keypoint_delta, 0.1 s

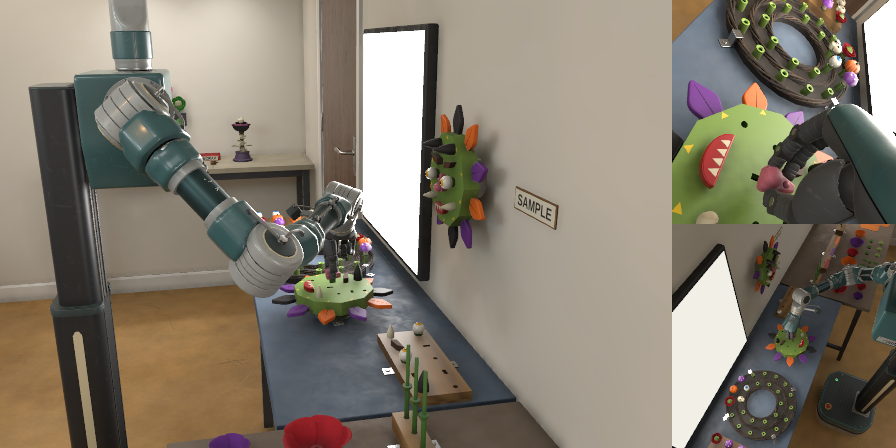R -11 514 1361, 0 100 -1, -6 1 100, 13, tips 15 32 124, 24 61 126, 7 59 125, -10 42 56, -22 42 51. Base. Camera 626, 0 28 96, 100 1 0

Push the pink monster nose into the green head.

R493506506499501514501500488t501514496i499491497m499495498r500500500l500500500 B500500500
